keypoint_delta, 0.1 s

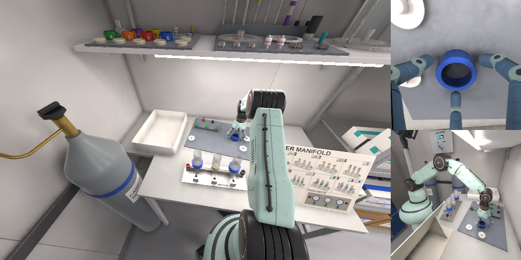R 292 688 654, 0 100 1, -69 0 72, 73, tips 0 -44 146, 39 22 147, -39 22 146. Base. Camera 724, 0 69 72, 100 0 0

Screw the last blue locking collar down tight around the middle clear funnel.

R500500500490500510510500490t500512501i489494500m510494501 B500500500
